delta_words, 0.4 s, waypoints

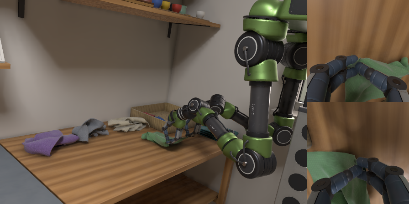R 245 471 1352, -20 96 19, 70 28 -66, 0, tips 0 -1 140, 12 6 144, -12 2 143. L 135 471 1231, -20 96 18, -77 -27 58, 0, tips 0 4 140, 12 -8 144, -12 -6 144. Base. Camera 533, 3 23 97, 99 -13 0

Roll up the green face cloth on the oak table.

R right 38 down 30 near 35 tipnear 2 tipright 3t500513492i500485493m500488494 L right 38 down 29 near 35 tipnear 2 cw 1 tipright 2t500487493i500514494m500512494 B500500500
